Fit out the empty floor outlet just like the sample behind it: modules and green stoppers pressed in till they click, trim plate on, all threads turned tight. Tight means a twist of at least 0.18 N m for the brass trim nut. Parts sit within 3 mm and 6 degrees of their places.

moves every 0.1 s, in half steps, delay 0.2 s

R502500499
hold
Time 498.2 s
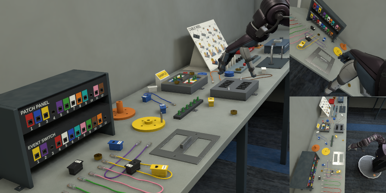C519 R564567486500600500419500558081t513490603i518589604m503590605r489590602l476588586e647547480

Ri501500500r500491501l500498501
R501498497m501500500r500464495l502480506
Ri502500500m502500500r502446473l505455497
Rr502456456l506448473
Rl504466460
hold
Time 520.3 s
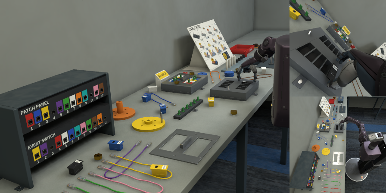C519 R616617641499599511415493552061t512502604i520576605m506576605r492534554l482532550e655572562

R460496523499500516500
R478504514499500512500
R494510501
R502514495
R503518494
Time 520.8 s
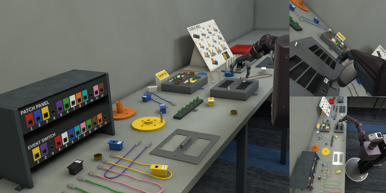C519 R608613646485598510416482552061t512503604i520576605m506576605r492534556l482532550e648570567

R502518495
R500518496
R498516496
R500518496
R499524498
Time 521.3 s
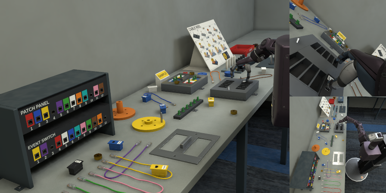C519 R608617646483598510417481552061t512502604i520576605m506576605r492534556l482532550e648572567

R502530499
R502532499t502501501
R502532499
hold
R504532500t504502501
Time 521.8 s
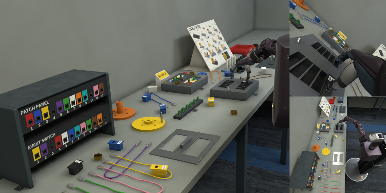C519 R608618646485598510416482552061t511502604i520576605m506576605r492534556l482532550e646571568

hold
R504528500t503507501i499495500m500495500
R504512500501500502500t502507501
R504492500i500495500m500495500
R500468500t501506500i500496500m500496500
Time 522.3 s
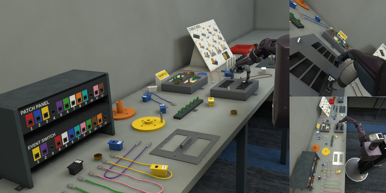C519 R608618646486599509416483552058t511503604i520573605m506573605r492534556l482532550e646571568

R498444496
R498434492
R498442492t501511499i500494499m500494499r500500498l500501499
R498466496500500500500t500501500i500501500m499500500r500501500l500500501
R497486499i500501500m500501500r500500501l500500501
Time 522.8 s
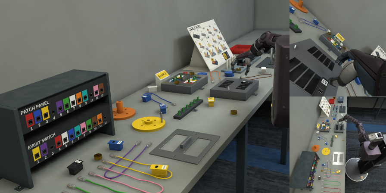C519 R608608646485598509416482552046t513510604i520568605m506568605r492534556l482533550e649569567

Rr500500501
Ri500501500
hold
Rt500499500 B499497504
B496490516
B492479534
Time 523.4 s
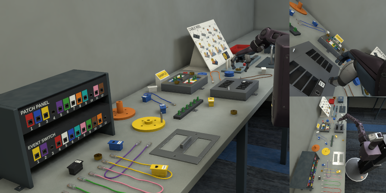C519 R608605646485598509416482552045t513511604i520568605m505568605r492534556l482533550e649568567

B489468550
B486460561
B485455567
B486455568
B488460561
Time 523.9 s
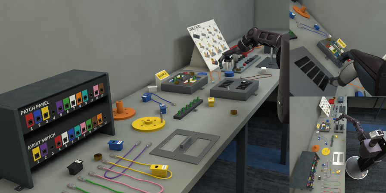C519 R591606653484598507410482540046t513510604i520568605m506568605r492534556l482533550e642568581

B489468550
B492477536
B496489518
hold
hold
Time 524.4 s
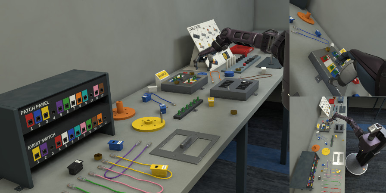C519 R564606661483598504404482521046t513510604i520568605m506568605r492534556l482533550e629568600

hold
hold
hold
hold
hold
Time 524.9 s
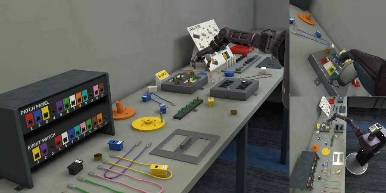C519 R563605661483598504404482520046t513510604i520568605m506568605r492534556l482533550e628568600

hold
hold
R479498486499504498500
R456498476501508497500
R427498459500512496500
R406498450499516494500
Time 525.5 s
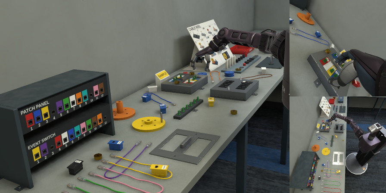C519 R561605660483599503404483522046t513510604i520568605m506568605r492534556l482533550e628568600

R388498441498520492500
R380500439497522490500
R374500435496522493500
R374498435496522493500
R375498434496522493500
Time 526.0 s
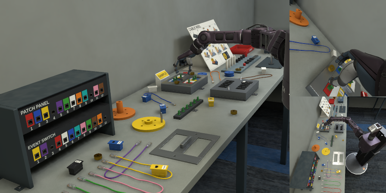C519 R536606648491599504407490536046t513510604i520568605m506568605r492534556l482533550e619562602

R376500436496522493500
R376510436496522493500
R381524440496522493500
R402544450497518495500
R426560462498514496500
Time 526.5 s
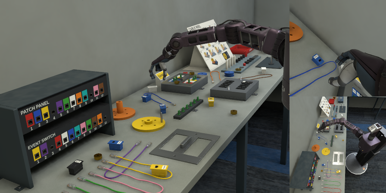C519 R505607633498600502415497553046t513510604i520568605m506568605r492534556l482533550e592554598

R461560477
R485550490500504500500
R501528497
hold
hold
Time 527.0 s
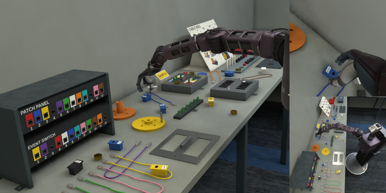C519 R492620627501600500420500560046t513510604i520569605m506568605r492534556l482533550e571559587

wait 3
R504496498
hold
hold
R503498496
hold
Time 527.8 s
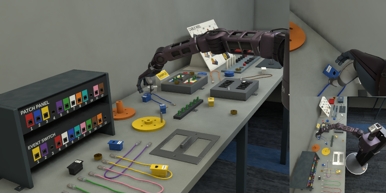C519 R492621627500600500420500560046t513510604i520569605m506568605r492534556l482533550e571560587

hold
R503510496t500512500i500488500m500488500
R503524496e493512495
R503530496t500512500i500488500m500488500e492514493
R501524497t500508500m500495500e494512492
R503514496t500503500i500495500m500496500
Rt501508498i499496499m500496499r500500499l501500499
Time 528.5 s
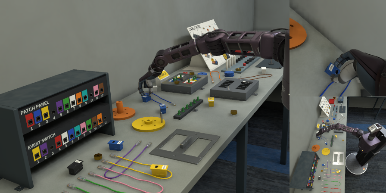C519 R492625627500600500420500560024t513521604i520557605m506557605r492534556l482533550e570562586

Rt502519493i499491497m499491496r500500497l501500498
Rt503527489i498487495m499488494
Rt503524490m499488494l501500498
Rt503524490i498485495m499486494r500500498l501500498
Rr500500498
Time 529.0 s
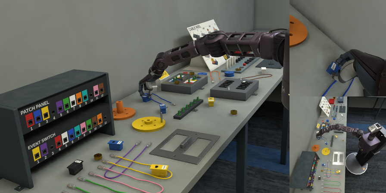C519 R492627626500600500420500560016t513526603i520554605m505554605r492534554l482533549e570563586

R502494499t502524490r500500498l500500498
R502478499r500500498l500500498
R503454496
R503426496t502523490i498486495m500488495r500500498l500500498
R504404498
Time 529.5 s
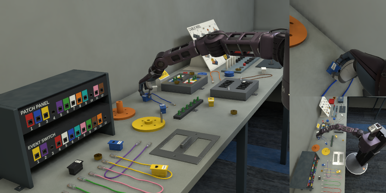C519 R492625627500600500420500560016t513525604i520554605m504553604r492534551l483533546e570562586

R506402495499508503500t502522491i498487495r500501498l500501499
R509412491499520503500l500501499
R511444483501540502500t502523491i499486495
R514476479503558501500t502524490r500501499l500501499e501484497
R515494476505566502500m501487494e489492492
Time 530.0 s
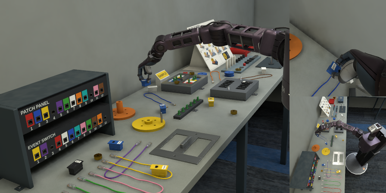C519 R493605626499600500423499564016t513525603i519554605m504553605r492534548l482534544e575552589

R516498478505568502500e479498486
R514498479504562503500t502524491r499501499l500501500e475496482
R512500480504556503500t502523491i497487496m498488495e471500479
R510500484503542501500e474498480
R508498489502530499500t503521492i498489496m498489495
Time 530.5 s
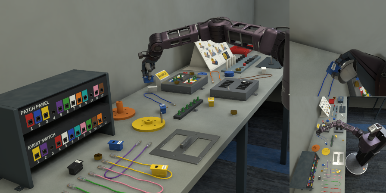C519 R496602622498600504465496594015t512525603i521553605m507553605r492535547l482535543e572549587

R505498493t503519493i499489496
R504498495500506500500t502518494i499490496m500490496
hold
Rt502519494
R501498497t503521492i498489496m500489495
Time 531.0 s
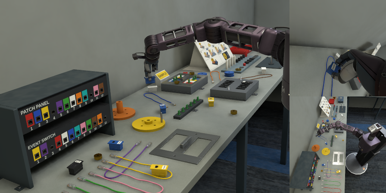C519 R497602620499600505487495599016t512525604i520553605m505553605r491536547l482535543e568548584

Rt503524491i498488496m500488495 B500501497
Rt503525490i498487496 B499504489
B497509476
Rt503525490i499487495m498487494 B496514463
B495519452
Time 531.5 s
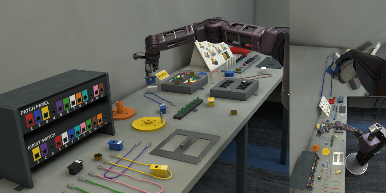C519 R499603621499600505488495599016t512525604i519553605m506553605r491536547l482535543e570548584

Rt503523491i499488495m499488494 B494523442
Rt503522492i498489496m500489495 B493525434
B493527427
B493530422
Rt503521492 B493530421
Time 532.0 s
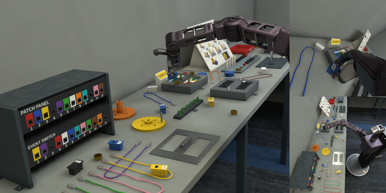C519 R528602632500600505506495600016t512525604i520553605m506553605r491536547l482535543e591548584

B493530421
B493529423
Rt503522492 B493528427
B494526434
B494522443
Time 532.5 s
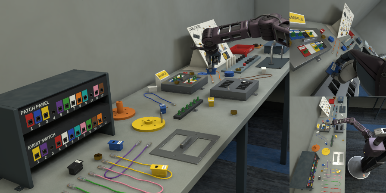C519 R576602639501600505534495594016t512525604i519553605m506553605r491536547l482535543e623549575

B495518453
B496513465
B498509477
B499504490
hold
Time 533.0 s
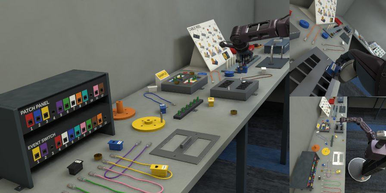C519 R610602636502600505552495585016t512525604i519553605m506553605r491536547l482535543e643549564

hold
hold
hold
R496510497501502497500
R496526500500504496500
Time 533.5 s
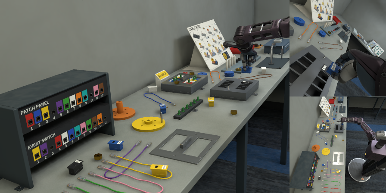C519 R612603636502600504553495584016t512525604i519553605m506553605r491536547l482535543e644549563

R496544502500504496500
R498552501
R499546498
R503534496
R503518496
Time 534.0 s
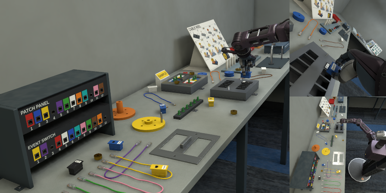C519 R612610636505600504555494583016t512525604i519553605m506553605r491536547l482535543e640553563

R501506497
hold
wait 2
R501500497
R499504498501500502500
R499504498
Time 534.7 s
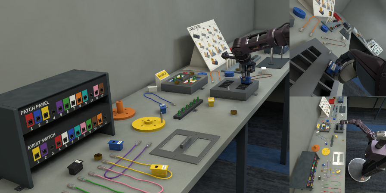C519 R612615636505600504555494583016t512525604i519553605m506553605r491536547l482535543e640555564

R499504498
R501506497
R501510497
R501510497
R499510498
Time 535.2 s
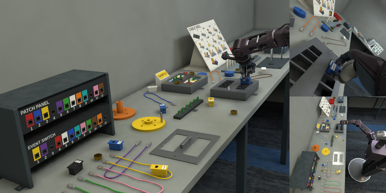C519 R612617637504600504555494583016t512525604i519553605m506553605r491536547l482535543e640556564

hold
hold
hold
Rt503517494i499491497m499491496
Rt501506499i500497499m500497499
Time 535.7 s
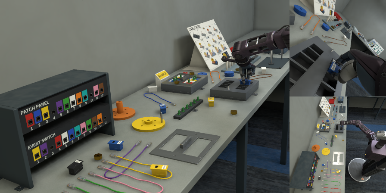C519 R612619637504600505555494583016t512525604i519553605m506553605r491536547l482535543e639557564

Rt500499500i500501500m500501500
Rt500497500i500503500m500503500
Rt500496500i500505500m500505500
Rt500492500i500509500m500509500r500500503l501498502
Rt500494500i500507500m500507500r500499503l500499502
Rr500498506l500498504
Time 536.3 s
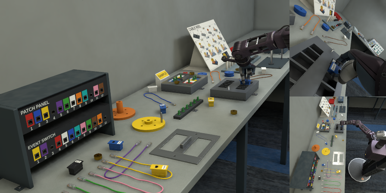C519 R612619637504600505555494583022t512521604i519556605m505556605r491536547l482535543e639557564

Rr500500503
Rr500500503l500500502
R500494496r500500502l501500501
R500478496504498498500t501500501l501500501
R501464497507498496500r500500502l500500501
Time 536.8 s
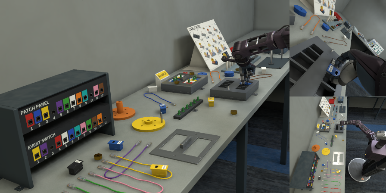C519 R612619637504600505555494583035t512516604i519563605m505563605r491535552l481533547e639557564

R510468506512500494500l500500501
R517484516516500492500r500500501l500500501
R520506517513500491500
R516522514510500493500l501500501e492510497
R508528507
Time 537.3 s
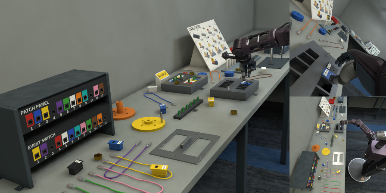C519 R613614638508599512554486583035t513515605i519563605m505563605r491534555l482533549e641555564

R503528501
R500528496
R501532497
R503532501t500497500
R504532503499500498500t500495501
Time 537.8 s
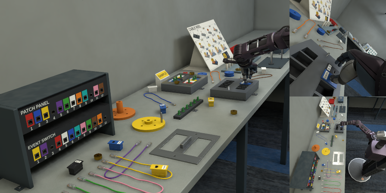C519 R615618640511598516554481582033t513518604i519563605m505563605r491534555l482533550e639558564

R505530504t500493501
Rt500491502
Rt499490502
R503530505t499489503
R503532505t499489503
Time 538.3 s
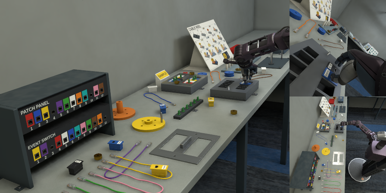C519 R615619640509598516554482582030t513521603i519563605m505563605r491534555l482533550e639558564

R503534505t499488503
Rt499487502
Rt499486502
hold
Rt499485502
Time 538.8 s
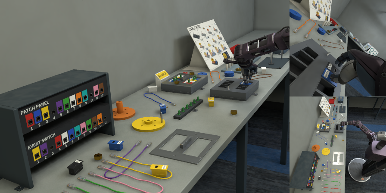C519 R615618640509598516554482582031t513519604i519563605m505563605r491534555l482533550e639559564

R504532503t499478500i500506500m500505500
R504514503498500496500t499477500
R502492504496500497500t499475499
R499470503t498475499
R495448496t498480498
R498422492t500504500
R499412494t500514501
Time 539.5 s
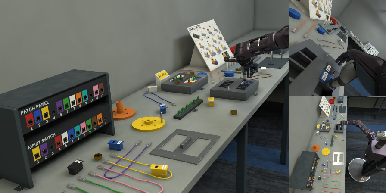C519 R616617641509599513554484583057t513499604i519569605m505568605r491534555l482533550e640557564

R501422497t501515501
R499442498t500509500
R499468498t500504500
Rt500502500
hold
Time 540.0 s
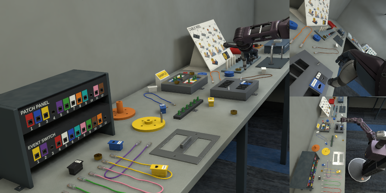C519 R615599641510599514554483583048t513508605i519569605m505568605r491534555l482533550e643549563

hold
hold
hold
R501500497
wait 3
B500502501
B500509504
R498498496 B500518509
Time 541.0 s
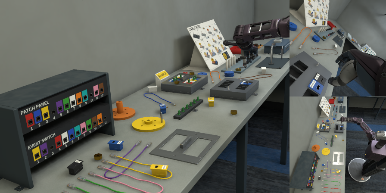C519 R615598641510599514554483582046t513510605i519569605m505568605r491534555l482533550e643549563

B500529514
B499538519
B499546522
B499554526
B499559528
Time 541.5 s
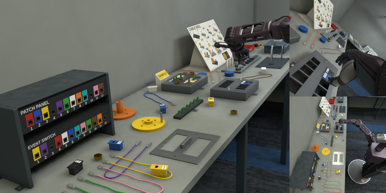C519 R600598632509599514551483584046t513510605i519569605m505568605r491534555l482533550e631549555

B498564531
B498569533
B498571534
B498571535
B498570534
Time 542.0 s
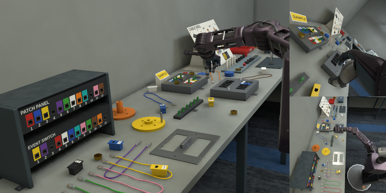C519 R560598604508599515541483589046t513510605i519569605m505568605r491534555l482533550e599549531

B498568533
B498566532
B498560529
B499554526
B499547523
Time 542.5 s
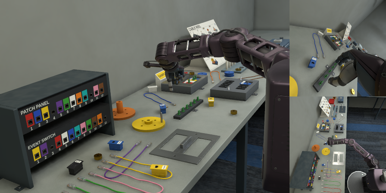C519 R518598565506598516530483594046t513510605i519569605m505568605r491534555l482533550e565549498

B499538519
B500530515
B500520510
B500510505
hold
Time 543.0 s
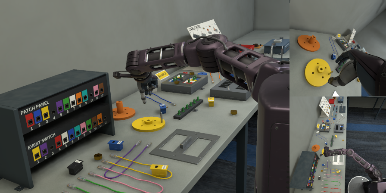C519 R494598538505598517523483596046t513510605i519569605m505568605r491534555l482533550e546549475

hold
hold
hold
R498496492
R488498481498502501500
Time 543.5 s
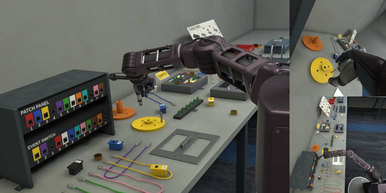C519 R491598536504599516522483596046t513510605i519569605m505568605r491534555l482533550e544549472

R476498467495504503500
R459498447492506502500
R445500429490506503500e455490478
R432508414488508502500e439486466
R427516407487510505500e430484457
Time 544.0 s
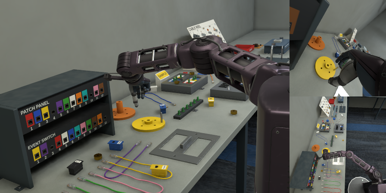C519 R487598531504599514524486596046t513510605i519569605m505568605r491534555l482533550e541549471

R430538410487510505500e430504457
R440558423488508504500
R457578444490506503500
R474582464
R491568482496502502500
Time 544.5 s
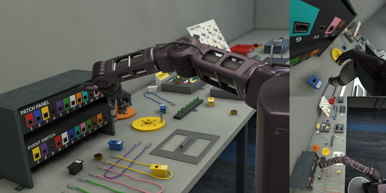C519 R470605510501600503531496595046t513510605i519569605m505568605r491534555l482533550e525549462

R498548492
R501524497
hold
hold
hold
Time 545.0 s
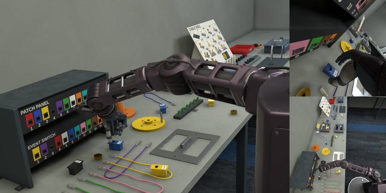C519 R466620506500600500533500594046t513510605i519569605m505568605r491534555l482533550e520558459

hold
hold
R502496499
hold
hold
R504498498
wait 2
R503512501t500512500i500488501m500489501
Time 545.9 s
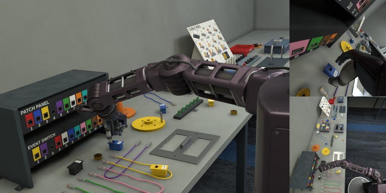C519 R466620506500600500533500594046t513510605i519569605m505568605r491534555l482533550e521558459

R502526504
R503532501t500511500i500488500m500488500
R502526499t500504499i500493499
R501516497t500504500i500495500m500495500
Rt500506499i500497499m500497499
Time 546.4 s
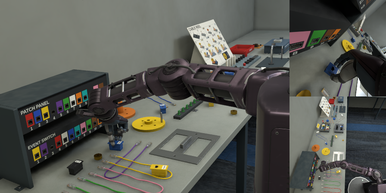C519 R467625507500600500533500594023t513521605i520557606m505557606r491534555l482533550e520561459

Rt501517495i499492498m500493497r500500498l500500499
Rt503526489i498488495m499489494l500500498
Rt503527489i498487495m499488494r500500498
Ri498485494m499486494r500500498l501500498
Rr500500498l501500498
